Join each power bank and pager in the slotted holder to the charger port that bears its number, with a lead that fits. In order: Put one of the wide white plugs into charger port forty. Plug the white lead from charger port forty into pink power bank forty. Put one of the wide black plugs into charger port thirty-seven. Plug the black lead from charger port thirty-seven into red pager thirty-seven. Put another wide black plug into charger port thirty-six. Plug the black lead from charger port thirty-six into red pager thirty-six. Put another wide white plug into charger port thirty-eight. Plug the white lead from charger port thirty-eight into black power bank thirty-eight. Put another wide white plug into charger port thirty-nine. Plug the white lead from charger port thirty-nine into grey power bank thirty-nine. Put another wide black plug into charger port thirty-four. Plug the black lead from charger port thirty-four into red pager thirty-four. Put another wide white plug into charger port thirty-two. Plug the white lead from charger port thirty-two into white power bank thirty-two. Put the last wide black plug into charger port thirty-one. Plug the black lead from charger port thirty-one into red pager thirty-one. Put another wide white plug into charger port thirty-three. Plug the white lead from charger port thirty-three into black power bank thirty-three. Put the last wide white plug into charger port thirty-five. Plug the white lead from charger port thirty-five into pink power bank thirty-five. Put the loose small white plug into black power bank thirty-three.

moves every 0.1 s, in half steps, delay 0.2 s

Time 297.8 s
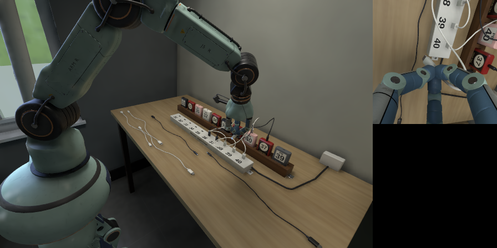C528 R559581388520594529590471534000t500493647i506503647m493503647e467490370

R606500509505482469500
R603516518504484470500
R602528525504486473500
R599538530504488476500
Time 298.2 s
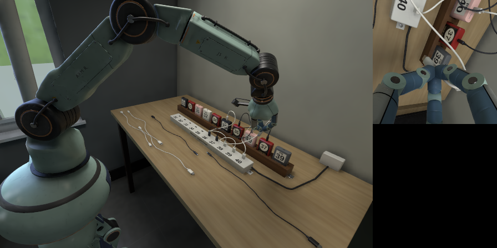C528 R582579389536586536575451544000t500493647i506503647m493503647e478501368

R594550530504490479500
R578566532504492484500
R560576531503494489500
R536554521
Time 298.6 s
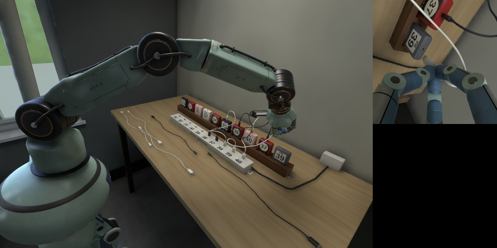C528 R601586394545580540563440549000t500493647i506503647m493503647e488517369

R511520508
hold
hold
hold
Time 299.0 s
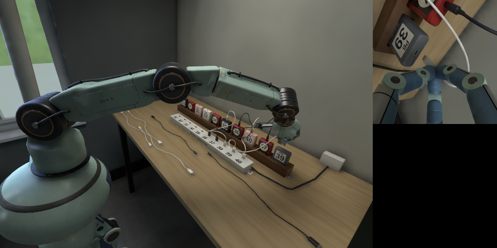C528 R609596399548577542559436550000t500493647i506503647m493503647e494533370

hold
hold
hold
hold
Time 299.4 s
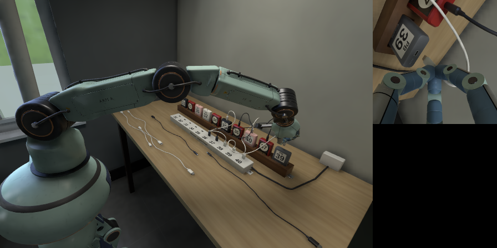C528 R609596399548577542559436550000t500493647i506503647m493503647e494532370

hold
hold
hold
hold
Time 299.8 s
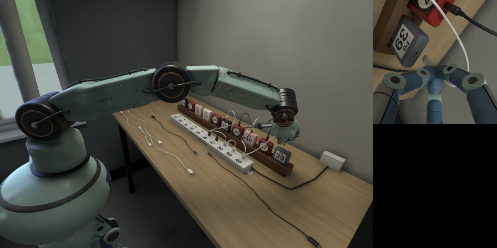C528 R609596399548577542559436550000t500493647i506503647m493503647e494532370

hold
R508508497
R516516496500502500500
R511520497
R506516500
R500510500
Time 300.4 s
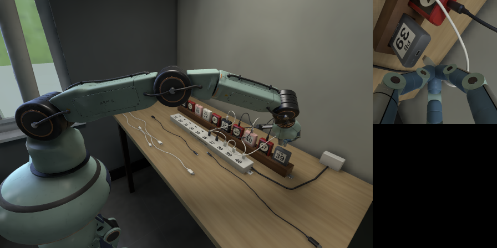C528 R611598398548577542559436549000t500493647i506503647m493503647e495538370

R500508500
R500506500
hold
hold
